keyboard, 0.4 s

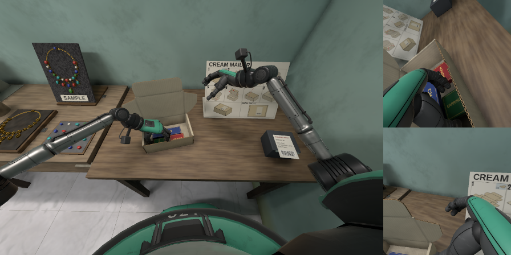R 70 334 462, -72 70 -6, -9 -1 100, 86, tips 15 -4 124, 24 97 125, 6 97 125, -10 40 66, -21 39 60. L -157 538 332, 1 100 0, -97 0 -25, 62, tips 15 -8 124, 24 -85 126, 6 -85 125, -10 -42 58, -22 -41 53. Base. Head -7 49. Camera 572, 1 79 61, 100 -1 0

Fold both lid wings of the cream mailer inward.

L> a2 r65 s3 z2 ring 0 1 5 little 0 1 5
